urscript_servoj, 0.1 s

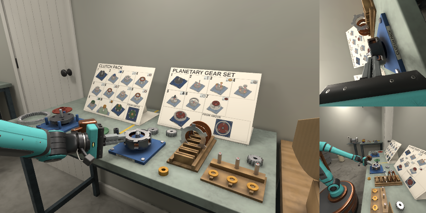R joints -21 -13 139 -106 54 38, 606 25 64, 85 -51 -15, -13 8 -99, 3. Camera 104 -405 406, 83 45 -32, 47 -88 -1
servoj([-0.3701, -0.2329, 2.4182, -1.8517, 0.9457, 0.6589])
rq_move(248)

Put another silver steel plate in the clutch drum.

servoj([-0.3688, -0.2331, 2.4167, -1.8388, 0.9373, 0.6453])
rq_move(174)
